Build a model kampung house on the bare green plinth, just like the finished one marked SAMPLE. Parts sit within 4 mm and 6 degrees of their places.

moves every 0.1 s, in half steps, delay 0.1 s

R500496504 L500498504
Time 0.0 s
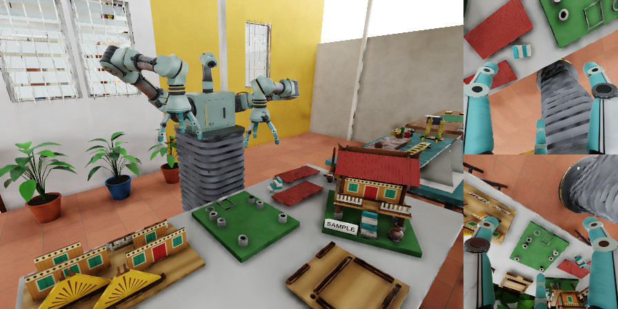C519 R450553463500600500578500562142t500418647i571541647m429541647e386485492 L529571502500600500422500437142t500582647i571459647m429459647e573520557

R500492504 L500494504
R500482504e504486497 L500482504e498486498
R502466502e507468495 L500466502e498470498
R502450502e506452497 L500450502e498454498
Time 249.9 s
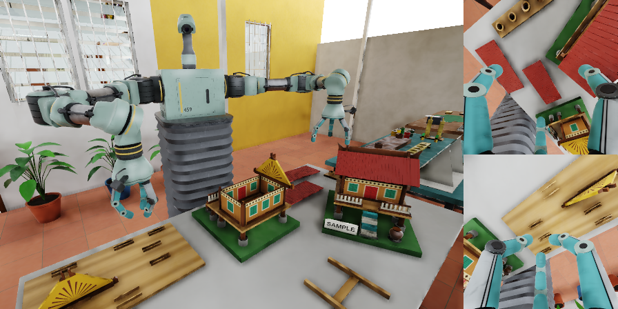C519 R435582377500600501412500547031t500476647i521512647m480512647e373518411 L605567490500600500560500420134t500575647i565462647m435463647e592512560

R389526434500536500500
R391526433498536502500
R395526435498534502500
R406524443498530502500
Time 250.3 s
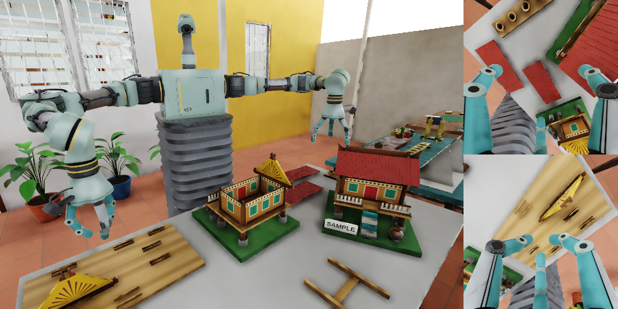C519 R415587364501600501425500567031t500476647i521512647m480512647e365521414 L605567490500600500560500420134t500575647i565462647m435463647e592512560

R423524455500526500500
R449528472500516500500
R474530485498508500500
R490522497
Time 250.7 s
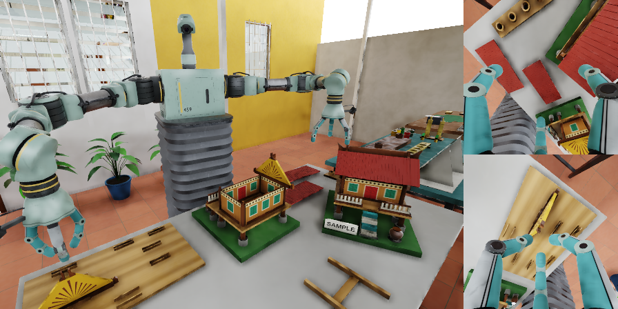C519 R400593355500600501438500578031t500476647i521512647m480512647e364523415 L605567490500600500560500420134t500575647i565462647m435463647e592512559

R498514500
hold
R500500502
hold
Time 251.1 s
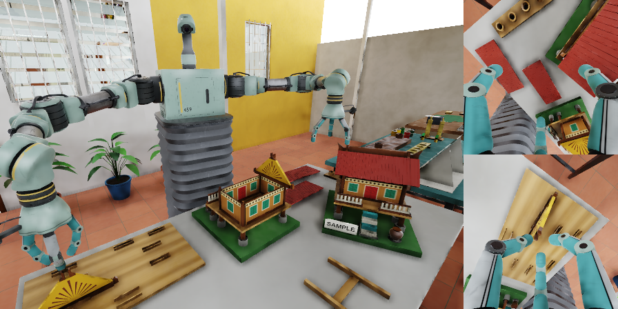C519 R399596354500600500439500579031t500476647i521512647m480512647e364525415 L605567490500600500560500420134t500575647i565462647m435463647e592512559

hold
hold
hold
R502498504
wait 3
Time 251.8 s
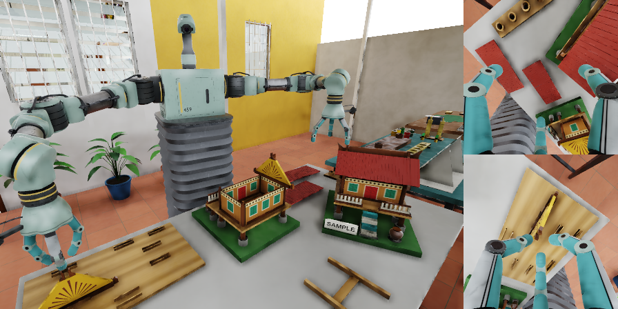C519 R399596354500600500438500579031t500476647i521512647m480512647e364525415 L605567490500600500560500420134t500575647i565462647m435463647e592512559

R500510502500502500500
R502524502
R503542504
R503554504
R502562504
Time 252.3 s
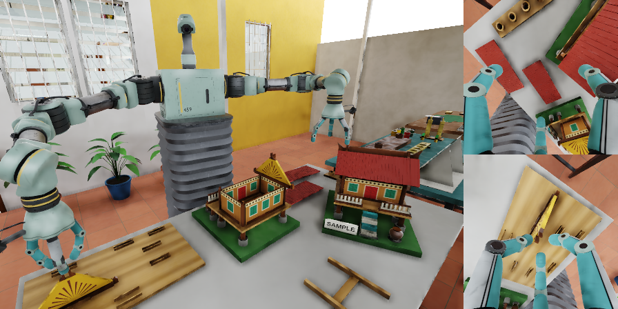C519 R399600354500600500439500579031t500476647i521512647m480512647e365527415 L605567490500600500560500420134t500575647i565462647m435463647e592512559

R500560502t500505500i497498500m504498500
R500550502i496497500
R498538502t500506500m504497500
R500520502500500500500t500505500i496498500m504497500
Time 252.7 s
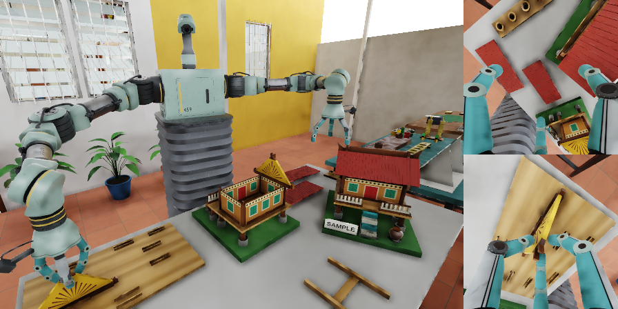C519 R400612354500600500439500579025t500480647i519511647m482511647e368533415 L605567490500600500560500420134t500575647i565462647m435463647e592512559

Rt500505500i496498500m504497500
R500498502t500505500i496498500m505498500
Rt500506500i496497500m505498500
Rt500500499i495497500m505497500
